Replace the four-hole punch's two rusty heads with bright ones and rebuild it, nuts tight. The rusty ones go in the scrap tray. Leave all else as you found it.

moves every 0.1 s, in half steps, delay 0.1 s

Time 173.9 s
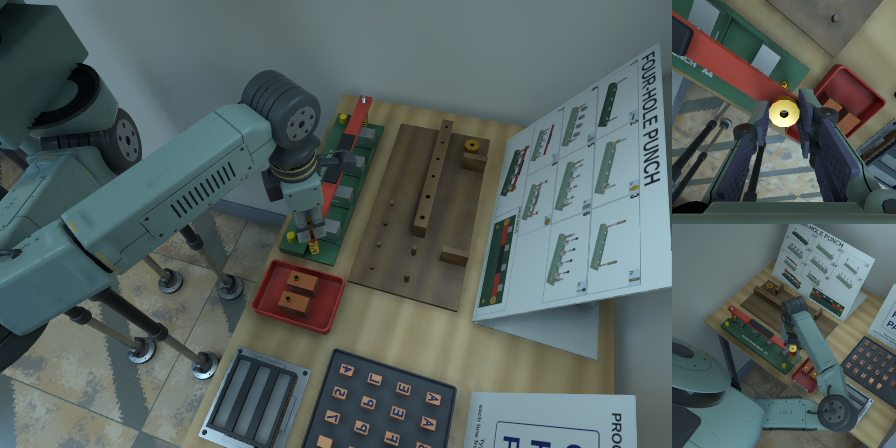C559 R479645338500600500517500401028e409589281

R500504500500614500500e499496502
R500504500500616500500e500500500
R500504500500618500500e499496502
R500504500500616500500e503504499
R500504500500616500500e503504499
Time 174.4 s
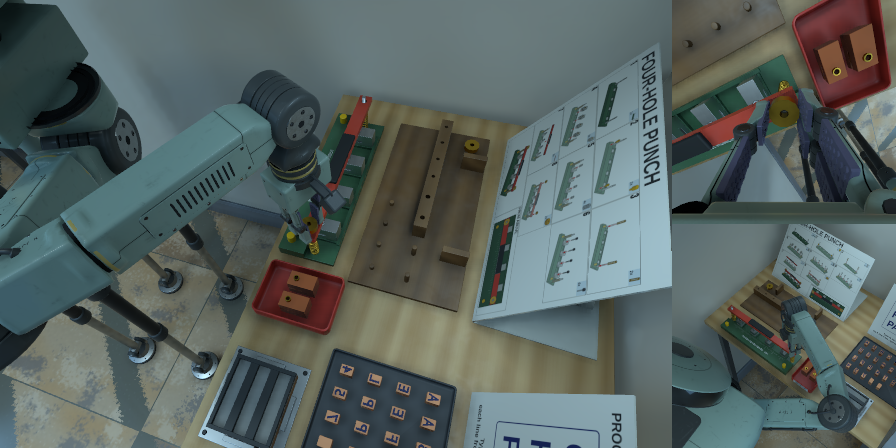C559 R479645338500600500423500436028e409588281

R500504500500616500500e501504498
R500504500500604500500
R500504500500586500500
R500504500500552500500
R500504500500520500500
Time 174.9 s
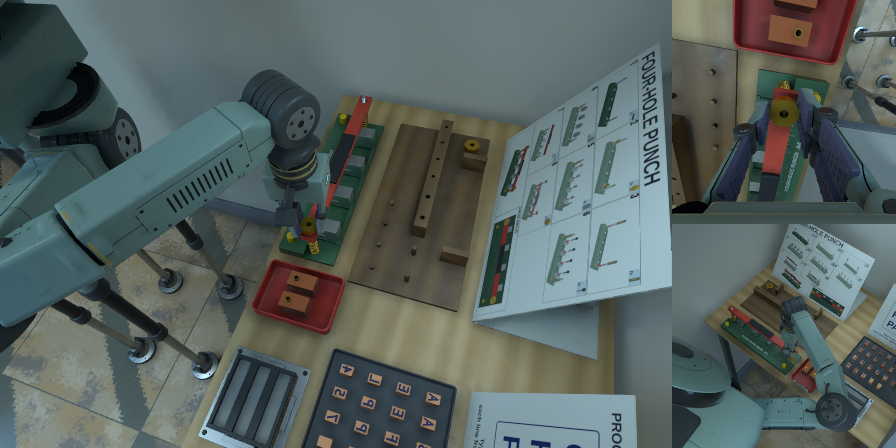C559 R479645338500600500402500521028e408585282

hold
hold
R500504500500502500510
R500504500500502500509
R500504500500500500500
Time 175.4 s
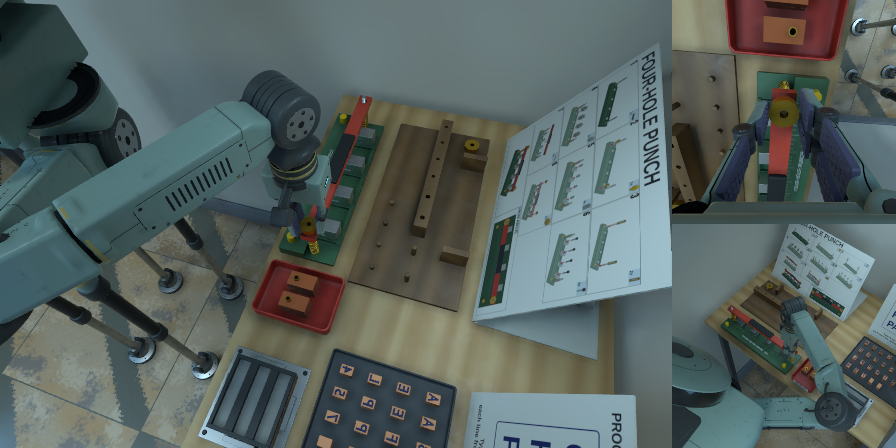C559 R479645338500600500403500525032e408584282

R500500500
R500500500500494500500
R500500500500464500500
R500500500500430500500e511538486
R500500500500404500500
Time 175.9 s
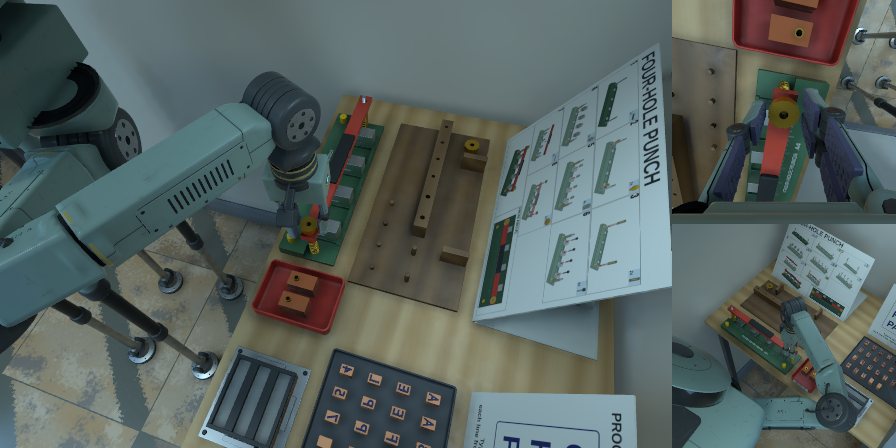C559 R479646338500600500400500507037e408585282

R500500500500392500500
R500500500500388500500
R500500500500384500500
R500502500500384500500e508518498
R500500500500384500500
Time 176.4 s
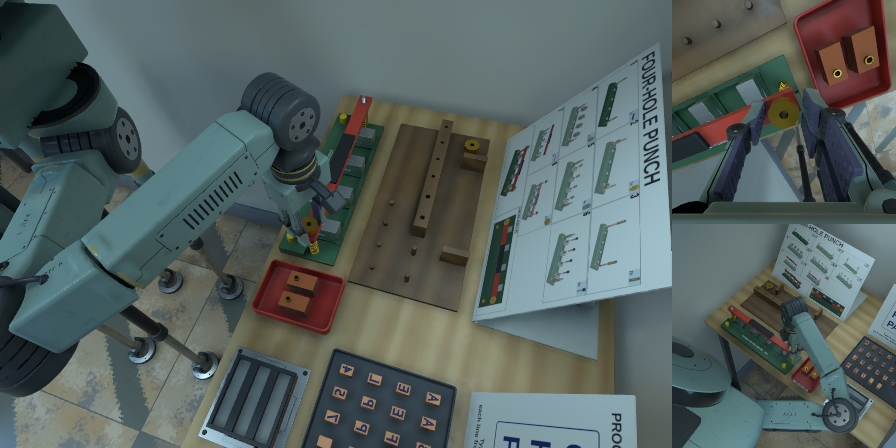C559 R479646338500600500440500420037e412598278

R500500500500384500500e502498501
R500500500500384500500
R500500500498384499500e499492502
R500500500500386500500e502500501
R500500500500384500500e498490503
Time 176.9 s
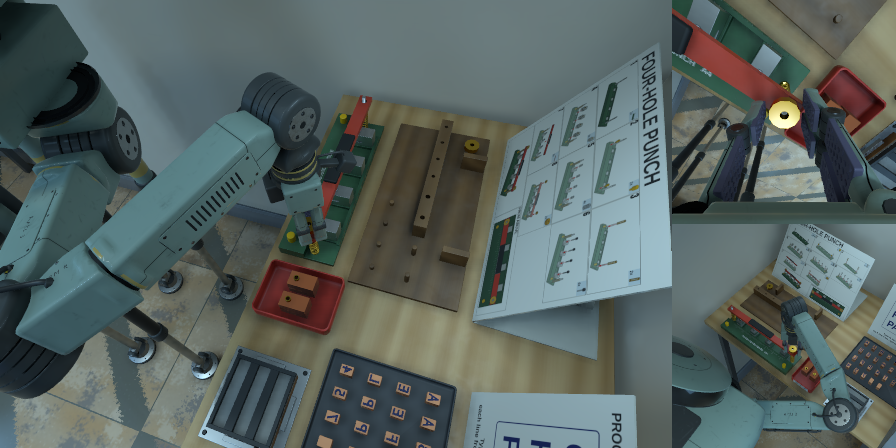C559 R479646338500600500541500409037e413599278

R500500500500384500500e502502501
R500500500500384500500e499494502
R500500500500386500500
R500500500500386500500e500500500
R500500500500382500500e503506499
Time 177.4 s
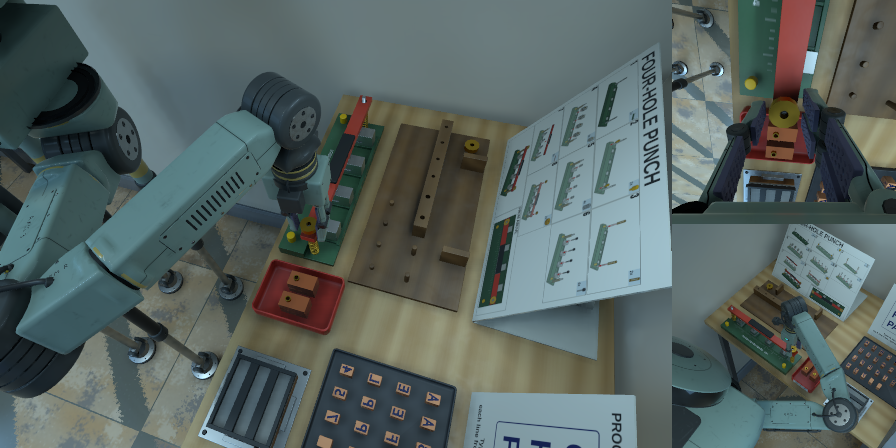C559 R479646338500600500599500490037e413599278

R500500500500384500500e499494502
R500500500500384500500e501506498
R500500500500384500500e499494502
R500500500500386500500e500500500
R500500500500386500500e499494502
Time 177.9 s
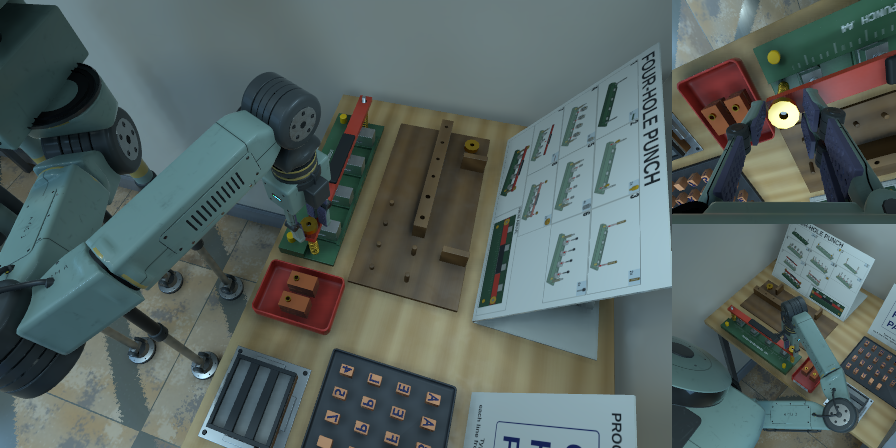C559 R479646338500600500557500582037e413600278

R500500500500384500500e503504499
R500500500500396500500
R500500500500412500500
R500502500500446500500
hold
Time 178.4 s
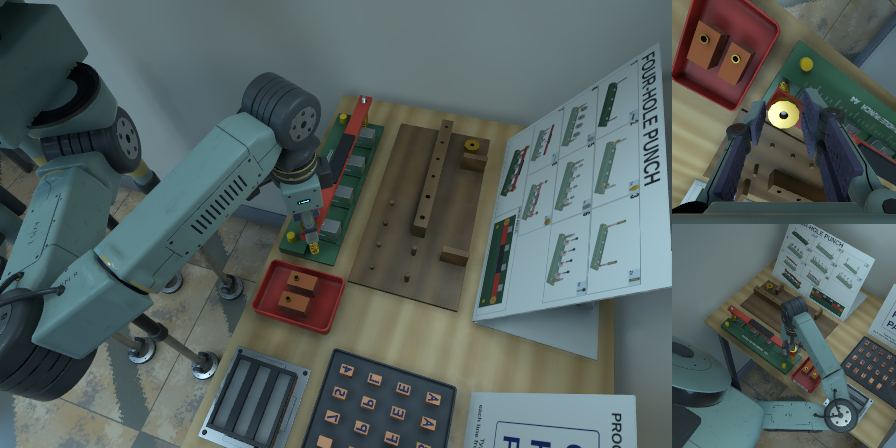C559 R479646338500600500470500595037e415603278

R500500500
hold
R500500500500500500472
hold
hold
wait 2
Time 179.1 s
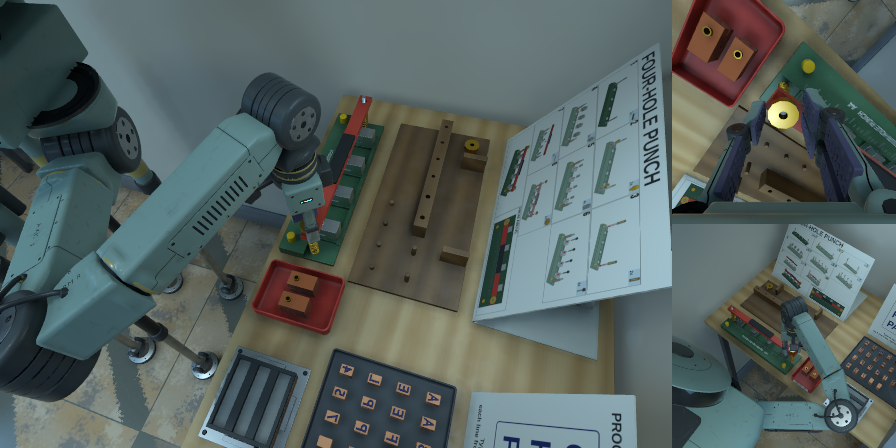C559 R479646338500600500467500594036e415604278

hold
hold
hold
hold
hold
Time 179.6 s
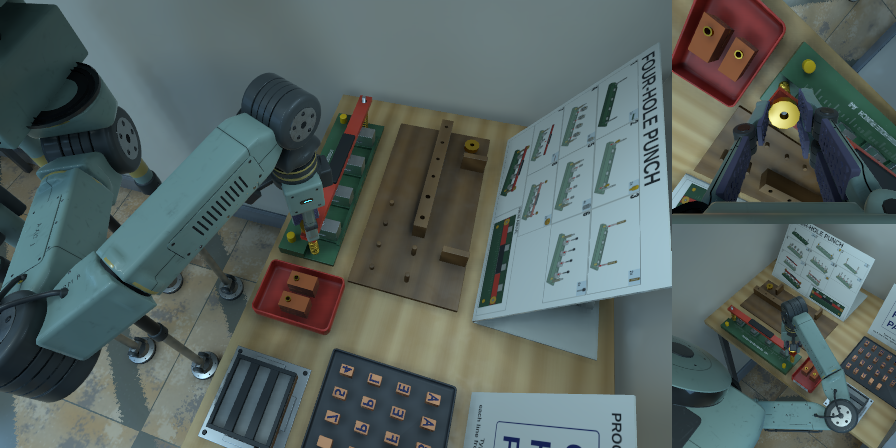C559 R479646338500600500467500594028e415604278

R500500500500506500500
R500500500500536500500
R500500500500570500500e488468504
R500500500500596500500
R500500500500608500500
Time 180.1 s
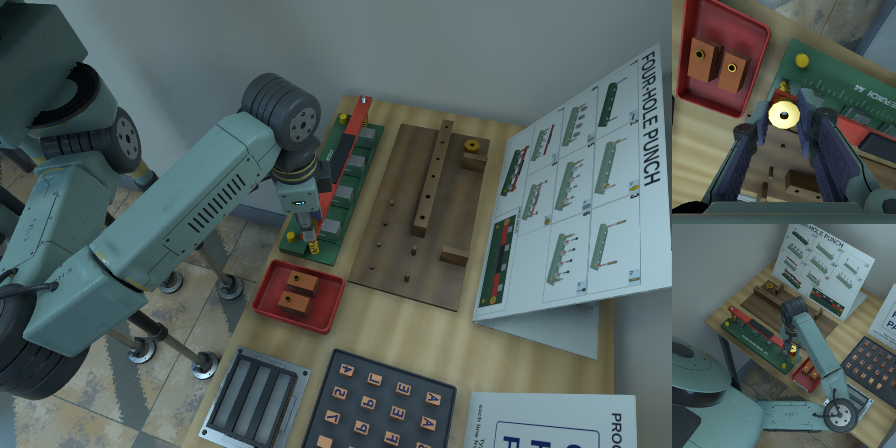C559 R479646338500600500500500600027e414601278

R500500500500614500500e483448513
R500500500500616500500
R500500500500616500500e492470509
R500500500500616500500e496482507
R500500500500618500500e499496502
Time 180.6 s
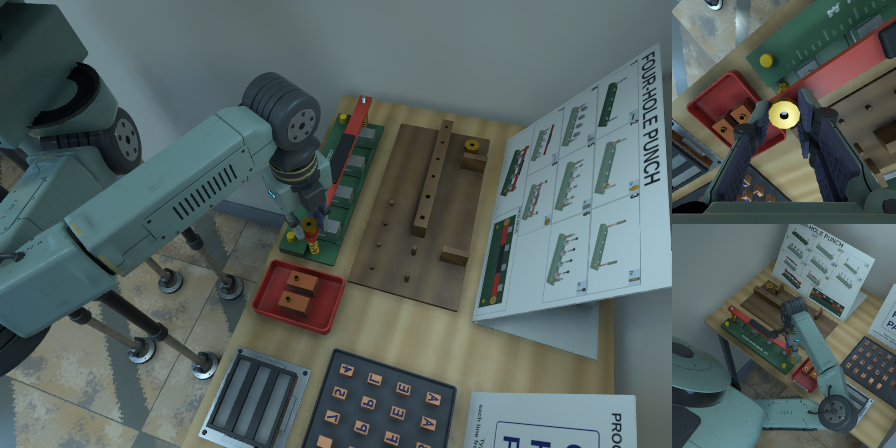C559 R479646338500600500587500550027e410590280

R500500500500616500500e499496502
R500500500500614500500e503504499
R500498500500616500500e502500501
R500498500500616500500e501504498
R500498500500616500500e499494502
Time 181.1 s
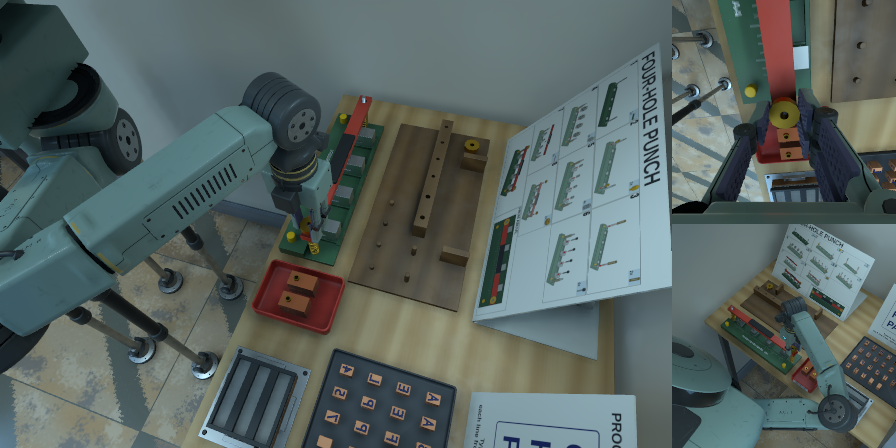C559 R479646338500600500586500448027e409589281

R500498500500616500500e499496502
R500498500500616500500e501504498
R500498500500616500500e500498500
R500498500500616500500e501502498
R500498500500614500500e500500500
